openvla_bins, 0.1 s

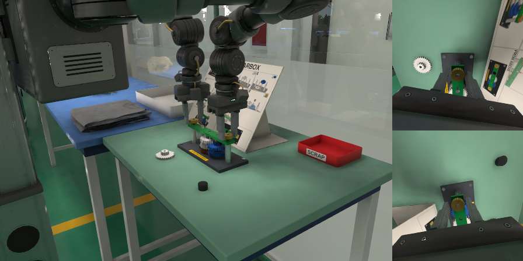R 93 10 915, 5 94 34, -81 23 -54, 38. L -9 -38 1068, 5 94 34, 94 -15 29, 38. Base. Camera 1220, -5 -94 -33

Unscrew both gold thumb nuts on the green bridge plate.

128 128 128 130 169 143 89 128 128 129 130 170 143 88 128 128 128
